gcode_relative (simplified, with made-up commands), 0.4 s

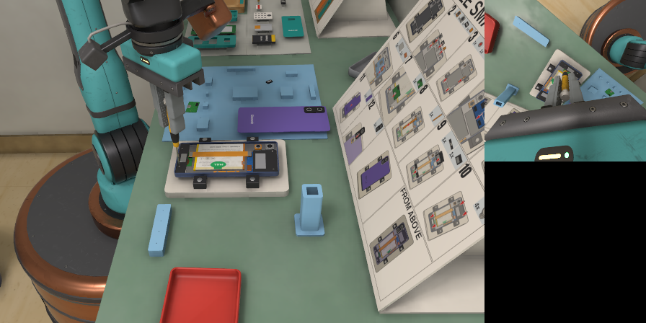R 375 -248 976, 0 0 -100, -93 36 -1, 14. Camera 679 -702 1364, -30 69 -66, 93 37 -3

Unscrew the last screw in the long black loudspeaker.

G91 G1 X0.3 Y0.1 Z-0.1 A-0.1 B-0.1 C41.7 S0.0
